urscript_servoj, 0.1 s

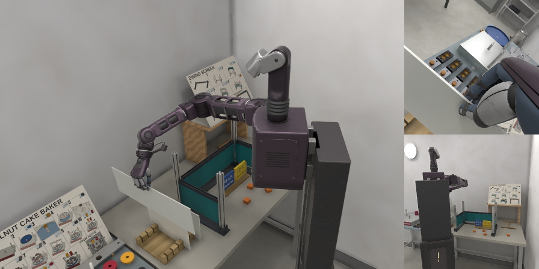R joints 84 33 -99 78 117 -51 -37, 531 -49 334, -18 3 -98, 32 95 -2, 0, tips 14 34 104, 17 45 105, 3 43 105, -11 41 102, -23 41 91. Torso joints 892. Base. Camera 73 937 1157, 19 -85 -50, -98 -18 -7
servoj([1.4636, 0.5832, -1.7221, 1.3568, 2.0428, -0.8966, -0.6374])
rq_move(255)
set_thumb([0.014, 0.034, 0.104])
set_index([0.017, 0.045, 0.105])
set_middle([0.003, 0.043, 0.105])
set_ring([-0.011, 0.041, 0.102])
set_little([-0.023, 0.041, 0.091])
set_torso([0.892])
set_base([0.000, 0.000, 0.0000])

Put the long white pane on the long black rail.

servoj([1.4684, 0.5843, -1.7209, 1.3597, 2.0426, -0.9000, -0.6331])
set_thumb([0.014, 0.061, 0.090])
set_index([0.016, 0.026, 0.095])
set_middle([0.004, 0.038, 0.102])
set_ring([-0.010, 0.038, 0.101])
set_little([-0.023, 0.040, 0.091])
set_torso([0.918])
set_base([0.000, 0.000, -0.0002])
